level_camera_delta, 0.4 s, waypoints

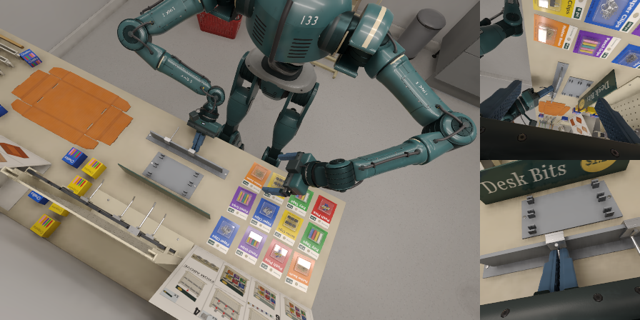R -90 836 408, -34 69 -64, -89 -1 46, 3. L 169 689 262, -57 77 29, -46 0 -89, 110. Base. Camera 878, 8 91 40, 100 -9 0

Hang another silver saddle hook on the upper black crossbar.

R484427475500500500497 L500500500
